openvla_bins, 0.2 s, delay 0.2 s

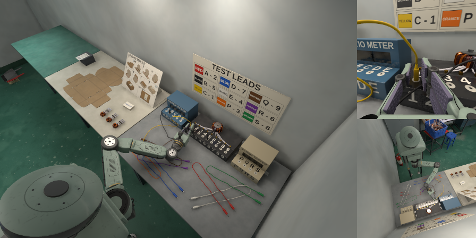R 77 50 1305, 49 -68 54, 87 35 -35, 21. Base. Camera 1122, -4 -64 -77

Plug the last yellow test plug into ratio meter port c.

125 131 123 128 128 128 46 128 128 128
